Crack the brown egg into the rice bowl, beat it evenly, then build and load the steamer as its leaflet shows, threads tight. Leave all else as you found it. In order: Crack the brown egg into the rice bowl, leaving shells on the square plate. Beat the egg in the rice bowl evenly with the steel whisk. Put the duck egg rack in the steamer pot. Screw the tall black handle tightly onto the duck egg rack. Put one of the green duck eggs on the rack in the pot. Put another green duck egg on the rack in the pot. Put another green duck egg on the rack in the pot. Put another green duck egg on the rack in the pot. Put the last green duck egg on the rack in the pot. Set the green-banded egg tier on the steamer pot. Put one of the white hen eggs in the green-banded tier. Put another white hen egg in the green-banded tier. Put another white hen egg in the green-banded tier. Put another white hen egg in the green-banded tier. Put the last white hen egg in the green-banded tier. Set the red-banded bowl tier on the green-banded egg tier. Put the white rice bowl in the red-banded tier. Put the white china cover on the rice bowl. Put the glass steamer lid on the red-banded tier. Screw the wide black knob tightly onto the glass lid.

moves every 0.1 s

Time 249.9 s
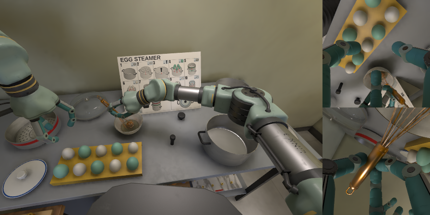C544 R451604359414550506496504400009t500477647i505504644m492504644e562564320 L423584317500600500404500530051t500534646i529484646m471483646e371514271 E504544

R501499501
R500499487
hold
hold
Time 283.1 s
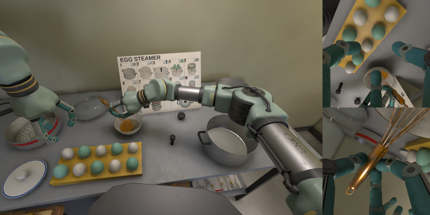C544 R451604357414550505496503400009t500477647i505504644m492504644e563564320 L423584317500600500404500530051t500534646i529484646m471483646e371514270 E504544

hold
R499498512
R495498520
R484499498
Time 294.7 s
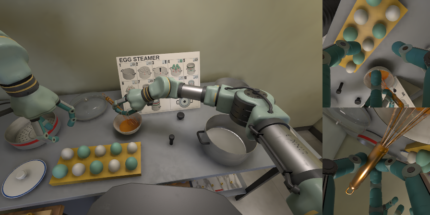C544 R452604363413550505496503400009t500477647i505504644m492504644e563565319 L422584317500600500405500530051t500534646i529484646m471483646e369514270 E504544

R459499478
R485498451
R532496463
R555497498
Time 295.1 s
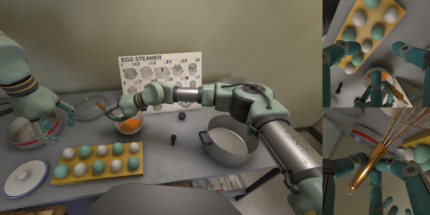C544 R449604352414550505496504400009t500477647i505504644m492504644e564561320 L423584317501600500404501529051t500534646i529484646m471483646e372514270 E504544

R533498529
R490500546
R465500527
R463499483
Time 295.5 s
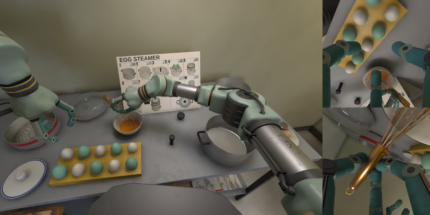C544 R449605363414550505496503400009t500477647i505504644m492504644e559566319 L422584317500600500404500530051t500534646i529484646m471483646e370514270 E504544

R482498460
R507496473
R523497499
R519498509
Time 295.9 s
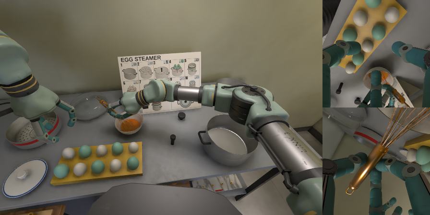C544 R451604356414550506496504400009t500477647i505504644m492504644e563563320 L423584317500600500404500530051t500534646i529484646m471483646e371514271 E504544

hold
R500499501
hold
hold
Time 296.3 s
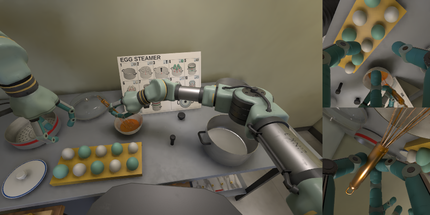C544 R451604356414550505496503400009t500477647i505504644m492504644e563563319 L423584317500600500404501530051t500534646i529484646m471483646e371514270 E504544

hold
hold
hold
R499499513
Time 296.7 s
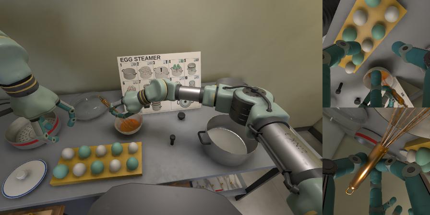C544 R451604357414550505496503400009t500477647i505504644m492504644e563563320 L423584317500600500404500530051t500534646i529484646m471483646e371514270 E504544

R494499520
R483498498
R480498465
R511497462
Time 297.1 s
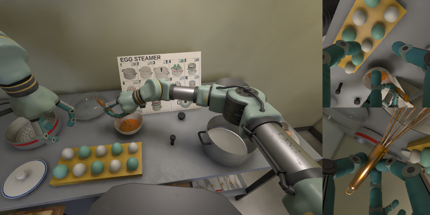C544 R446604354414550505496503400009t500477647i505504644m492504644e559563319 L423584317500600500404500530051t500534646i529484646m471483646e371514270 E504544

R547498484
R543498519
R507499539
R471499539
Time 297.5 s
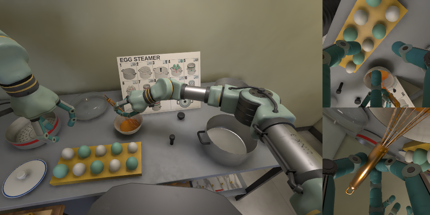C544 R454604361413550505496504400009t500477647i505504644m492504644e566564319 L422584317500600500405500530051t500534646i529484646m471483646e370514271 E504544

R460499501
R467498460
R507497453
R550497478
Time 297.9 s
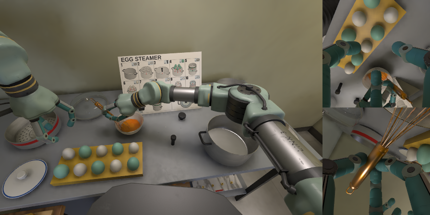C544 R449604352414550505496504400009t500477647i505504644m492504644e561562320 L423584317501600500404501529051t500534646i529484646m471483646e372514270 E504544

R548498515
R512499538
R472499542
R459499506
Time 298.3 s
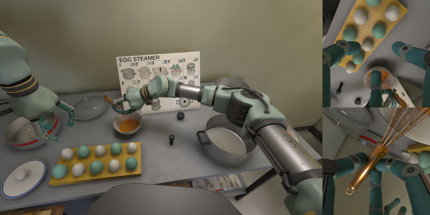C544 R451604363413550505496503400009t500477647i505504644m492504644e561565319 L422584317500600500404500530051t500534646i529484646m471483646e370514270 E504544

R464499462
R503497452
R548496475
R551497513
